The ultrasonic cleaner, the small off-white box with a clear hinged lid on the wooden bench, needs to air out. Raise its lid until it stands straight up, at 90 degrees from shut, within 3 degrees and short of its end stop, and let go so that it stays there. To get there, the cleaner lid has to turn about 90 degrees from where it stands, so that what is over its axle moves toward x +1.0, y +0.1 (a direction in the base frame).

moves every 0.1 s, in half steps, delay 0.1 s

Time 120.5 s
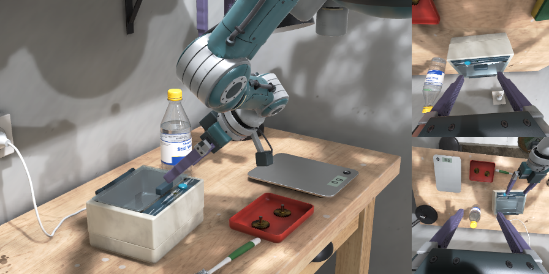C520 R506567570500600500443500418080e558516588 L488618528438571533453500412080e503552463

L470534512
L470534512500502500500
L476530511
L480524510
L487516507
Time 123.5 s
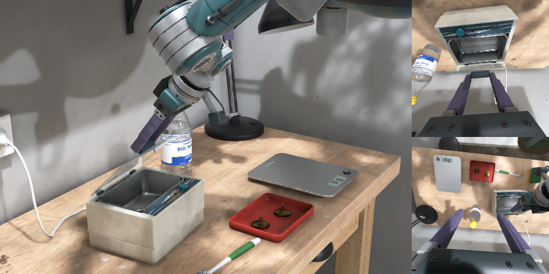C520 R506567570500600501443500418080e558516588 L470607538447580529453500412044e493542469

L441482530496498493505
L446490527495498495500
L452496524497500495500
L461500520499500496500
L472502514
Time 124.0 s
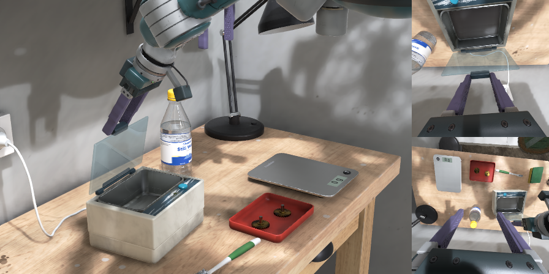C520 R506567570500600501443500418080e558516588 L456602545453584526452500412044e490535477

L483502507498500500500
hold
L496500501
hold
hold
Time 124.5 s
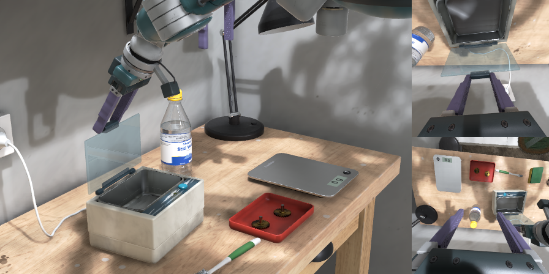C520 R506567570500600501443500418080e558516588 L452602547454585525453500412044e491534481

L498500498500500502510
L498500498500500502509
hold
hold
hold
hold
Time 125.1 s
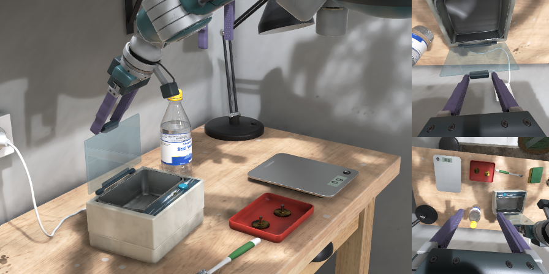C520 R506567570500600501443500418080e558516588 L452602547453585525453500412053e491534480

L502496500500500500527
L506486499
L511474494
L518464490
L533460483
L550462474
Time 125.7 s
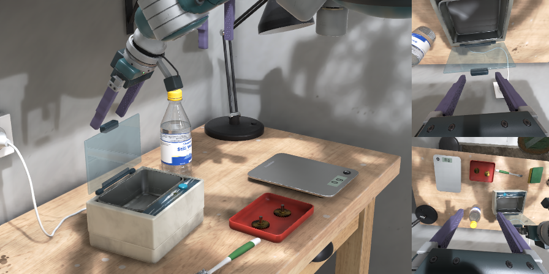C520 R506567570500600500443500418080e558516588 L454598546453585525453500412075e489533478

L562470465e487492464
L570480461
L566490464
L555496470
L535500481
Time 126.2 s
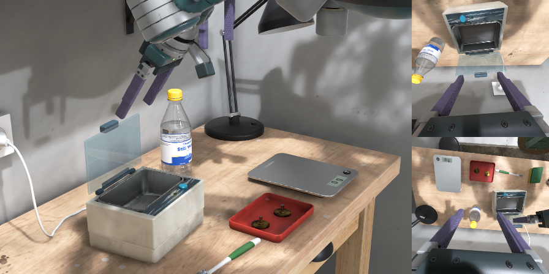C520 R506567570500600500443500418080e558516588 L469591538453584525452500412080e487532469

L520502490
L509502496
hold
hold
hold
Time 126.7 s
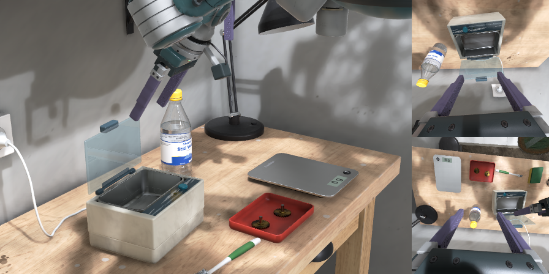C520 R506567570500600501443500418080e558516588 L474591535453585525453500412080e488534467

hold
hold
hold
hold
hold
